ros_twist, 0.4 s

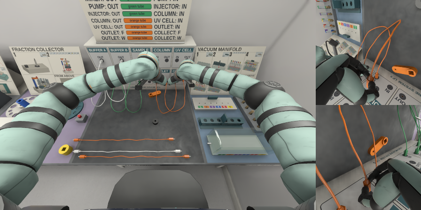R 674 -111 944, 71 -33 -63, 0 89 -46, 3, tips 14 27 91, 15 49 92, 6 38 53. L 567 7 1031, 71 30 -64, -1 91 42, 4, tips 15 -27 91, 15 -48 92, 5 -38 52. Base. Head 0 46. Camera 125 0 1391, 62 0 -78, 0 -100 0

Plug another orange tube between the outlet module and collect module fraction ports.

right_twist: {linear: {x: -0.001, y: 0.004, z: 0.000}, angular: {x: 0.00, y: 0.00, z: 0.00}}
right_gripper: {position: 0.000}
right_thumb: {thumb_x: 0.000, thumb_y: 0.000, thumb_z: 0.000}
right_index: {index_x: 0.000, index_y: 0.000, index_z: 0.000}
right_middle: {middle_x: 0.000, middle_y: 0.000, middle_z: 0.000}
left_twist: {linear: {x: 0.000, y: 0.005, z: 0.000}, angular: {x: 0.00, y: 0.00, z: 0.00}}
left_gripper: {position: 0.000}
left_thumb: {thumb_x: 0.000, thumb_y: 0.000, thumb_z: 0.000}
left_index: {index_x: 0.000, index_y: 0.000, index_z: 0.000}
left_middle: {middle_x: 0.000, middle_y: 0.000, middle_z: 0.000}
cmd_vel: {linear: {x: 0.000, y: 0.000}, angular: {z: 0.000}}
head: {pan: 0.00, tilt: 0.00}
